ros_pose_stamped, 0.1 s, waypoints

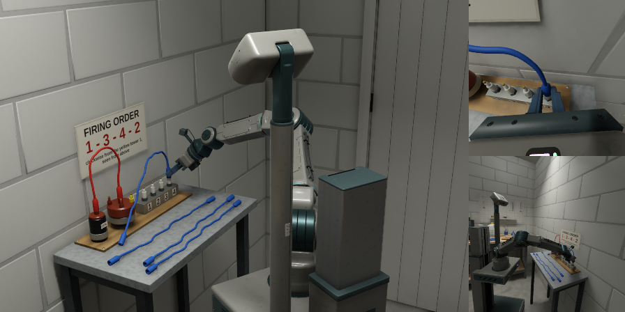R 766 68 105, 54 54 -65, 70 -72 -2, 16. Base. Camera -1043 820 850, 82 -47 -33, -50 -87 -2
pose: {position: {x: 0.7657, y: 0.0680, z: 0.1051}, orientation: {x: -0.843, y: -0.337, z: -0.385, w: 0.166}}
gripper: {position: 0.0157}
base: {forward: 0.0000, left: 0.0000, turn_left: 0.000}

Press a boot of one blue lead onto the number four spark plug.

pose: {position: {x: 0.7646, y: 0.0676, z: 0.1065}, orientation: {x: -0.846, y: -0.336, z: -0.379, w: 0.165}}
gripper: {position: 0.0002}
